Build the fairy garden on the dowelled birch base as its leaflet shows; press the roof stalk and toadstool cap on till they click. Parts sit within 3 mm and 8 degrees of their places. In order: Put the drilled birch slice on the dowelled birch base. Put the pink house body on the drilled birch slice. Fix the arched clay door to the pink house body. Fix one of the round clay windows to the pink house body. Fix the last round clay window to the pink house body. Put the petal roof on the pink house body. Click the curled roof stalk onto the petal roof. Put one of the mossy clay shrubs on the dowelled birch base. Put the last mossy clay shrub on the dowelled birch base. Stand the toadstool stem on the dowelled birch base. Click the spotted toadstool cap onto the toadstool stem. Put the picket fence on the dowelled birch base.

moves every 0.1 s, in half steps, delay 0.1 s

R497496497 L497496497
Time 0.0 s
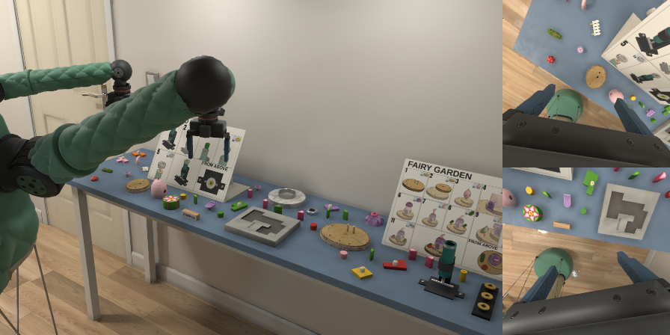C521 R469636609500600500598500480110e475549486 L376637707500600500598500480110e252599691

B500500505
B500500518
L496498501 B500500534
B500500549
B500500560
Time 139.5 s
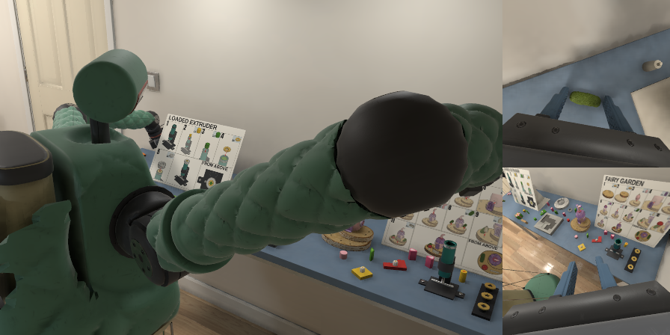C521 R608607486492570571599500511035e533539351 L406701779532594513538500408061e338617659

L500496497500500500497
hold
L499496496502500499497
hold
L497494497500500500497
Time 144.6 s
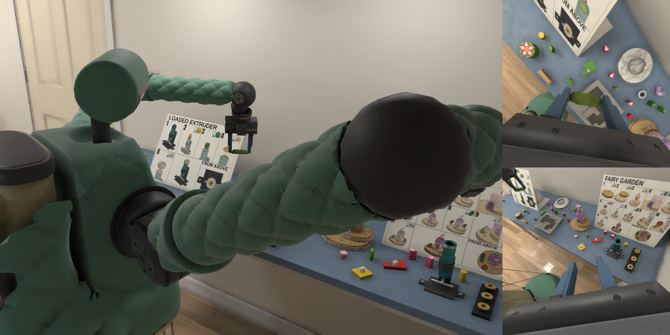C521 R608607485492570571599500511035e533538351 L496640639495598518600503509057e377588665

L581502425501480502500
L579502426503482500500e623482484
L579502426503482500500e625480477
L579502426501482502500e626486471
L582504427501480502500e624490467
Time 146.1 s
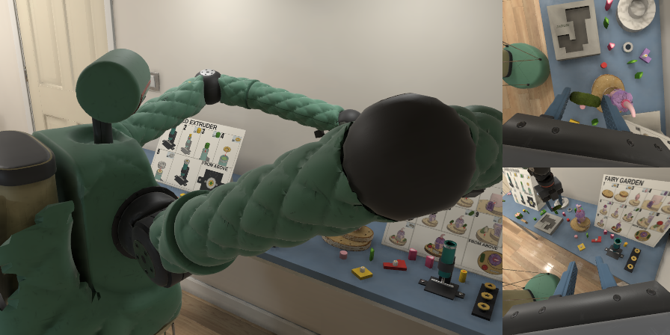C521 R609607485492570571599500511035e533538351 L566648584479596519580505559057e467581636

L588544477506482500500e589542426
L585556498506482500500e582552429
L575564523504482499500e565554441
L568572539504482499500e555558447
L557574548506484500500
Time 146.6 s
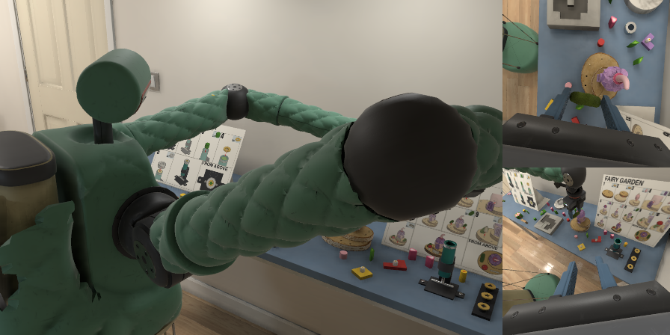C521 R609607485492570571599500511035e533538351 L590661580474595519569504573057e488590619

L552574545506484500500
L532568534504488499500
L511558522504492499500
L497542515
L492524509502498499500e514522485
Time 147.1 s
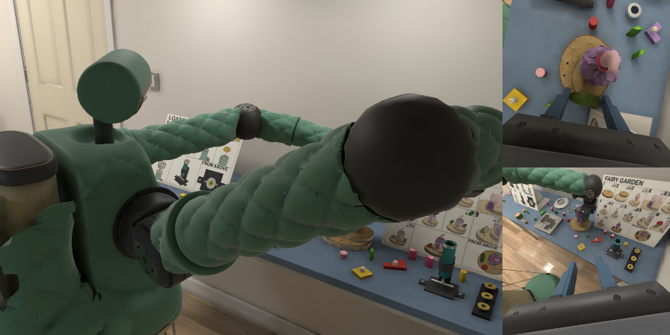C521 R609607485492570571599500511035e532538351 L601680589471594519558502581057e496603611

L494512505
hold
L497498500
hold
hold
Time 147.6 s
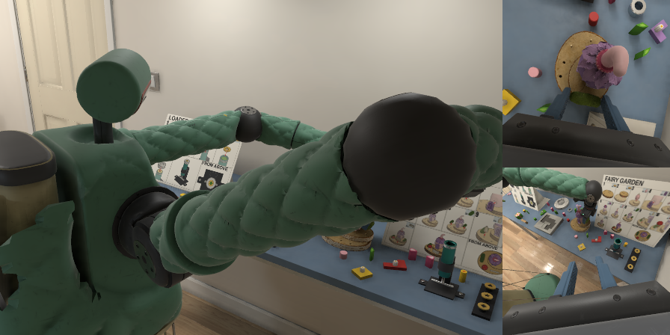C521 R608607485492570571599500511035e533538351 L601684590471594520558501582057e496605611

hold
L496496501
L494498502
L494498502
hold
hold
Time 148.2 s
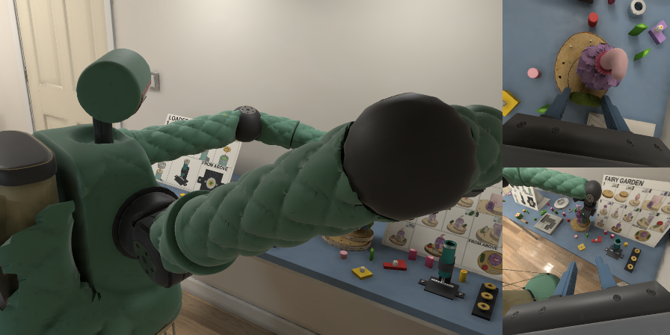C521 R608607485492570571599500511035e533538351 L601684590471594520558501582057e496605612

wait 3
L496500501501502502500
L496502501504502505500
L496508501508502509500
L497514500509502511500
L496516501507500508500
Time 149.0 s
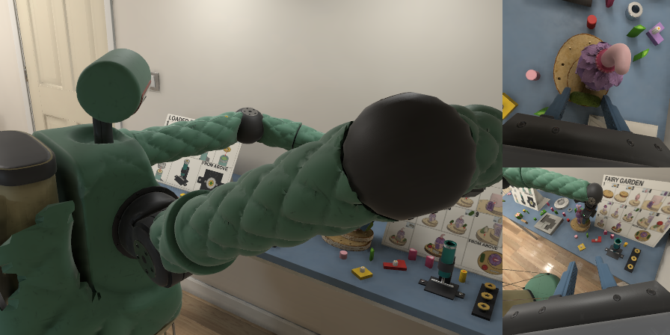C521 R608607485492570571599500511035e533538351 L600686591467591524559501581057e498605610

L497514500504500505500
L497510503
L496508501
L496506501
L496506501
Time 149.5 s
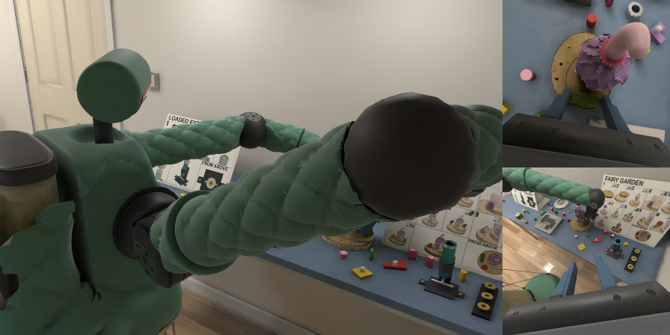C521 R608607485492570571599500511035e533538351 L600689591464590526559500581057e500608607

L496510501
L496510501
hold
hold
hold
L496500501500500500497
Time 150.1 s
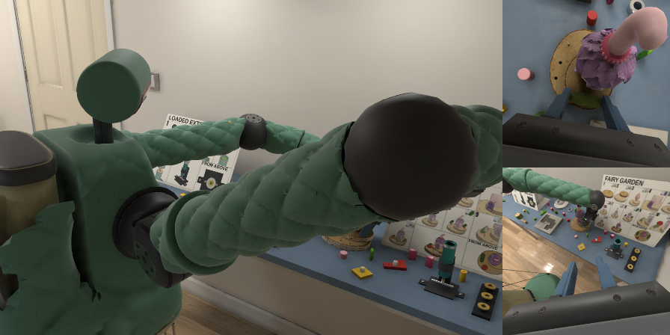C521 R608607485492570571599500511035e533538351 L600691591464590526559500581057e500610606

hold
hold
hold
hold
hold
L496500501500500500510
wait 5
L500488497
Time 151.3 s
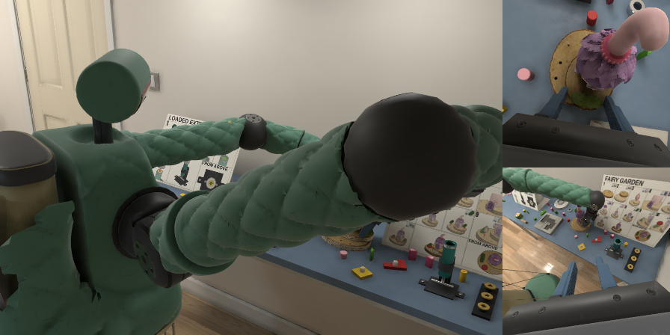C521 R608607485492570571599500511035e533538351 L600691591464590526559500581067e500610606

L506474495
L508446493497504500500e515480474
L507424496497506500503
L501404504499510498500
L487398516496512498500
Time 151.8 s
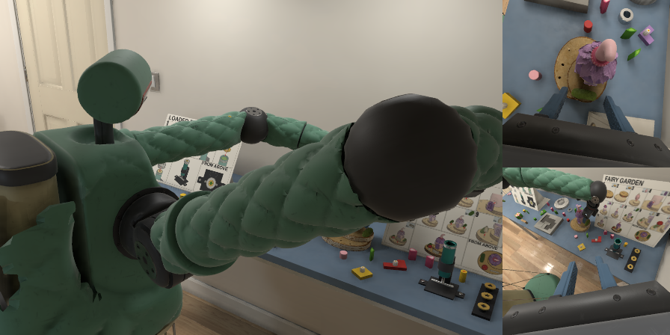C521 R608607485492569571599500511035e532538351 L603676590465590526563501578070e500601606

L456416535496512498500e466452540
L428442551496512498500
L412460560496514498500
L405470561496514498500
L405480558496512501500e427484571
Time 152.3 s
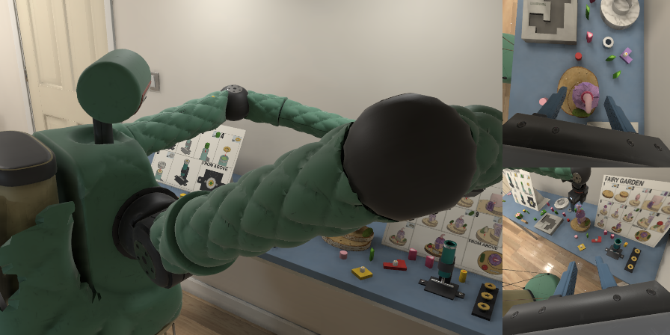C521 R608607485492570571599500511035e533538351 L587662601470591527571502570070e486590622

L402484561496512501500e424484568
L403488560497512500500e421490565
L402488561497512500500e417496563
L400488562496514498500e410496561
L403492560496514498500e412498555
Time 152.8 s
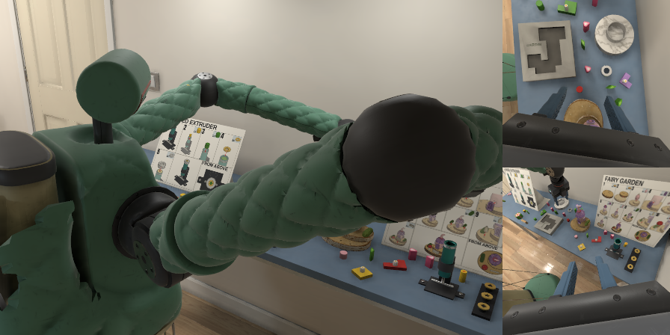C521 R608607485492569572599500511035e533538351 L562659617474592528579503561070e461584642

L402492561497512500500e411500550
L401492559497512500500e410502546
L401494559497512500500e405504543
L401496559497514500500e404506538
L403496560497514500500e402508534
